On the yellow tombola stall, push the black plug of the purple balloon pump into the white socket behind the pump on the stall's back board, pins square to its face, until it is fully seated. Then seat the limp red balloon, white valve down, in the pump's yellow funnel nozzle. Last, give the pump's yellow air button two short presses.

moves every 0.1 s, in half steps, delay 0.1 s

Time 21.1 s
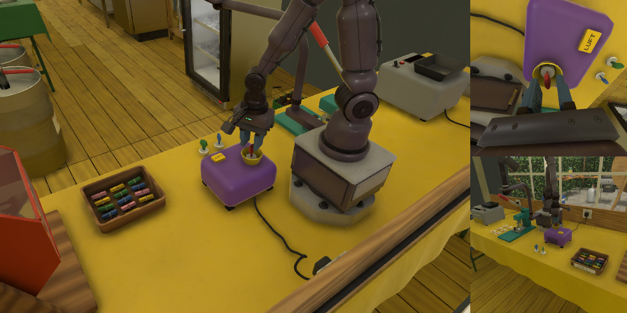C539 R512638433500600500413500549028e554528426

R430498501
R426528501
R434548501
R448552500e426534507
R462542500e446528508
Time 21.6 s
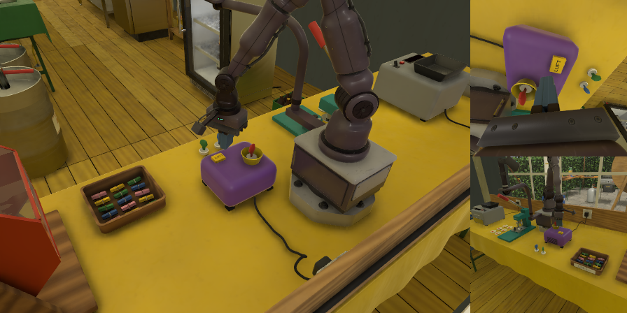C539 R494645434501600500413500549000e536535425

R478526501
R490512500
hold
hold
hold
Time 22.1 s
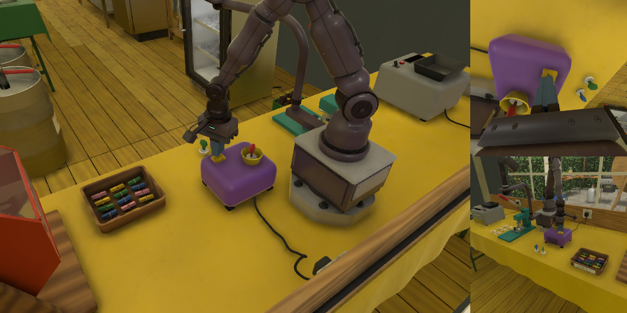C539 R491649434500600500413500549000e532537426

R502510500
R502518500
R500520500
R500516500
R500512500
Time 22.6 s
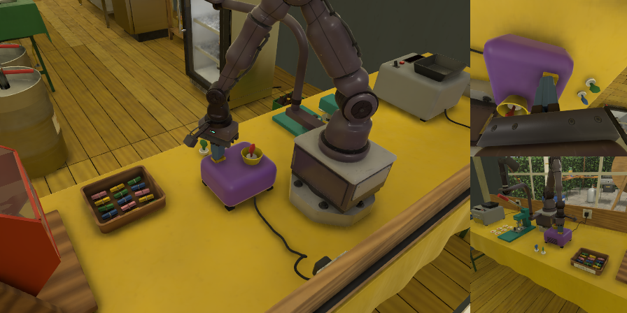C539 R491652434500600500413500549000e529539426

R500510500
hold
hold
R500492500
R500484500
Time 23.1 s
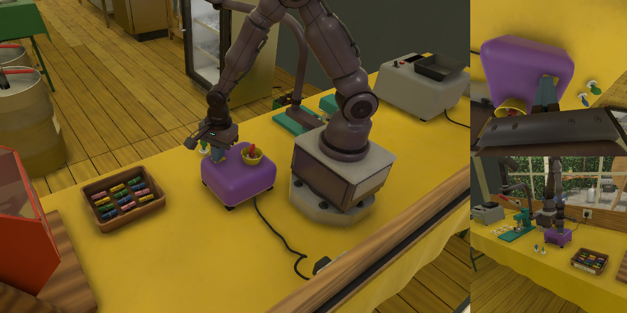C539 R491653434500600500413500549000e528539426

R500492500
R500506500
R500512500
R498512500
hold
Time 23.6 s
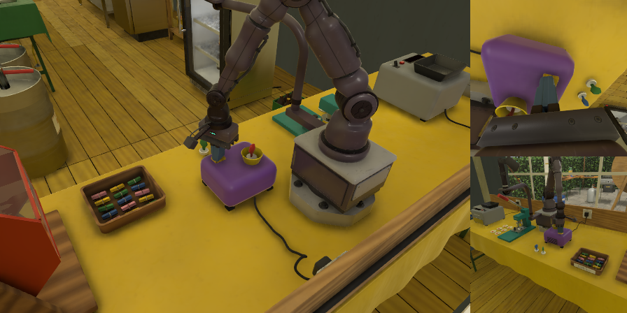C539 R491653434500600500413500549000e528540426

R500500500
R500490500
R500476500
R500464500
R498454500500500500540
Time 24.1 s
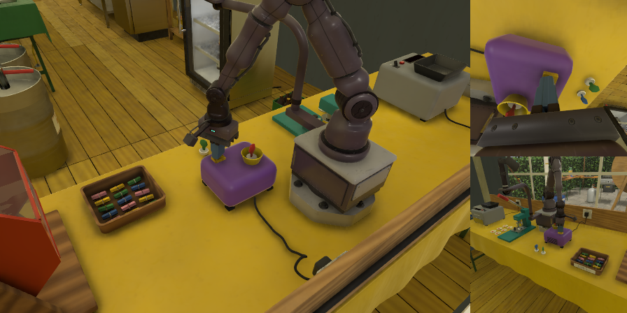C539 R491649434500600500413500549000e532537425

R494438500500500500540
R488424501500498500540
R484418501500500500540
R480422501500500500540
R484436499500500500525
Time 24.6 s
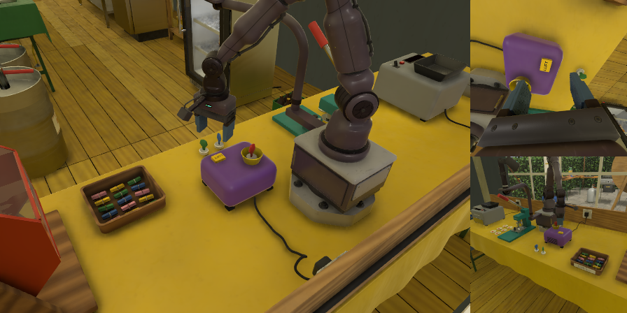C539 R488629434500600500413500549088e544531425

R488454501
R494476500
R498494500
hold
hold
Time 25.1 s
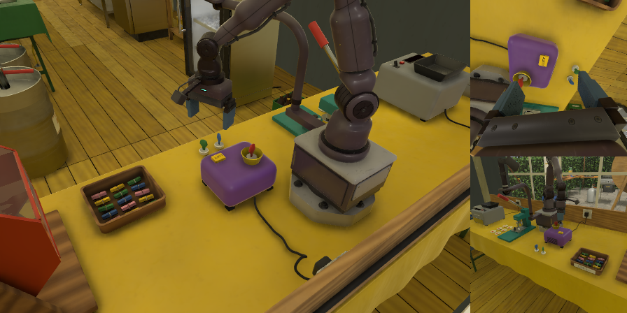C539 R486622434500600500413500549094e547530425

hold
hold
hold
hold
hold
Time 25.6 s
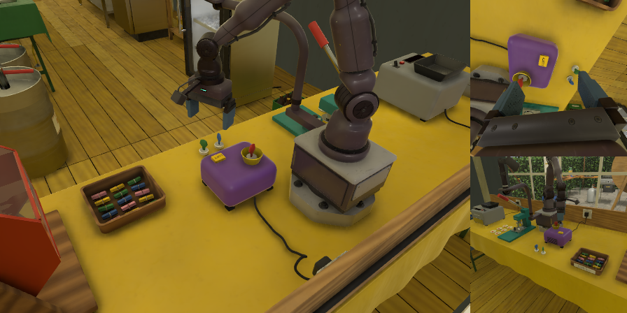C539 R486622434500600500413500549094e547530425

hold
hold
hold
hold
hold
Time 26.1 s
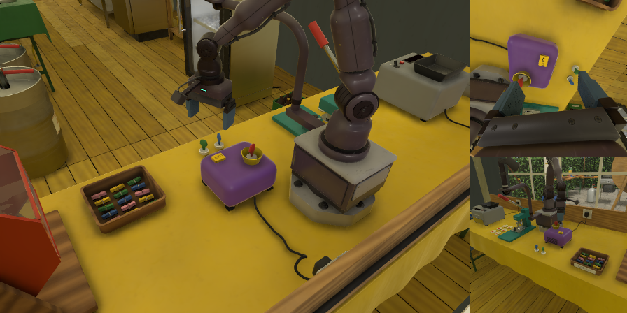C539 R486622434500600500413500549094e547530425

hold
hold
hold
hold
hold
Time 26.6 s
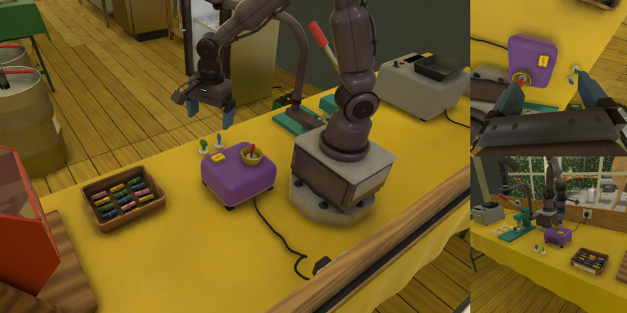C539 R486622434500600500413500549094e547530425

done
